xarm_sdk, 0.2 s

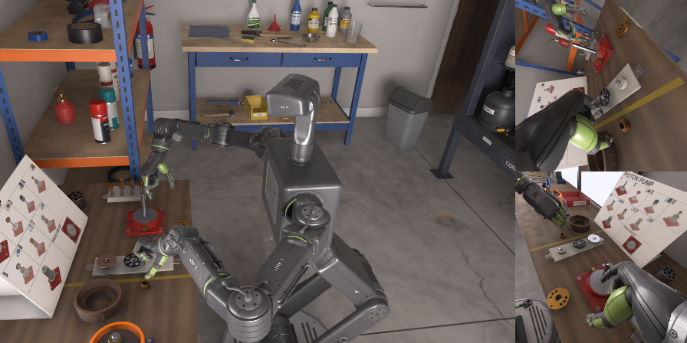R 442 -205 110, -28 27 -92, 83 55 -9, 47, tips 15 5 125, 15 89 125, 6 44 75, -10 40 67, -22 39 60. L 483 122 68, 49 13 -86, -27 96 -1, 24, tips 15 -20 124, 15 -74 126, 7 -43 74, -10 -40 66, -21 -39 59. Base. Camera 370 1039 992, -18 -82 -54, -98 17 6
right.set_servo_cartesian([442.3, -204.7, 109.8, -174.3, -22.2, 121.5])
right.set_gripper_position(412)
right.move_thumb(15.2, 4.7, 124.6)
right.move_index(14.9, 88.9, 125.4)
right.move_middle(6.1, 43.6, 74.7)
right.move_ring(-10.1, 40.3, 66.5)
right.move_little(-21.6, 39.1, 60.1)
left.set_servo_cartesian([483.1, 121.7, 68.1, -179.5, 30.7, -164.1])
left.set_gripper_position(209)
left.move_thumb(14.7, -19.8, 124.3)
left.move_index(15.2, -73.7, 125.5)
left.move_middle(6.6, -43.2, 74.4)
left.move_ring(-9.8, -40.0, 66.3)
left.move_little(-21.4, -39.2, 59.3)
base.move(0.0, 0.0, 0.0)

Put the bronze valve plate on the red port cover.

right.set_servo_cartesian([402.4, -191.1, 100.5, -173.2, -22.3, 130.3])
right.set_gripper_position(418)
right.move_thumb(15.3, 4.0, 124.6)
right.move_index(15.1, 88.9, 125.3)
right.move_middle(6.9, 43.6, 74.2)
right.move_ring(-10.2, 39.7, 66.0)
right.move_little(-20.8, 39.5, 59.4)
left.set_servo_cartesian([487.1, 128.0, 63.5, -180.2, 31.4, -165.4])
left.move_thumb(14.8, -19.7, 124.3)
left.move_index(14.8, -73.6, 125.5)
left.move_middle(6.5, -43.3, 74.2)
left.move_ring(-9.9, -40.0, 66.1)
left.move_little(-21.0, -39.2, 59.7)
